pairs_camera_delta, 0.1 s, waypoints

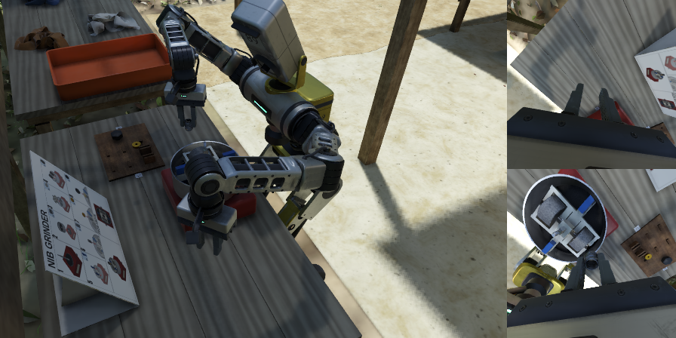R -195 -141 1200, -3 73 68, -100 -7 3, 24. L -96 165 865, -4 74 67, -91 -30 27, 30. Base. Camera 990, 3 -74 -68

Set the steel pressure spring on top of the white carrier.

R: position x=+40 y=+20 z=-40 rotation rx=-0.3 ry=-1.6 rz=-1.2 grip=-11 | L: position x=+0 y=+0 z=+0 rotation rx=+0.4 ry=+0.4 rz=+0.2 | base forward=+0 left=+0 turn_left=+0.1
